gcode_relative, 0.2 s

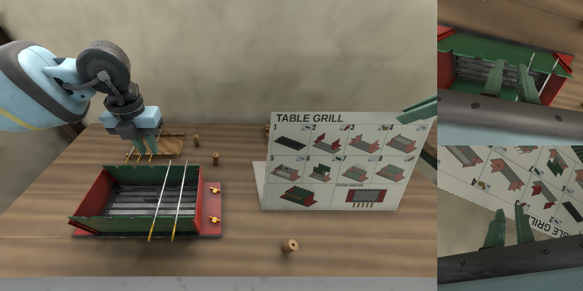R 441 -376 313, 47 1 -88, -58 76 -30, 16. L 466 191 180, -1 0 -100, 0 -100 0, 22. Base. Head 0 47. Camera 199 0 478, 69 0 -73, 0 -100 0

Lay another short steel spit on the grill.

T2 G91 G1 X47.3 Y20.8 Z-13.8 A-0.2 B-0.4 C0.5 S21.5
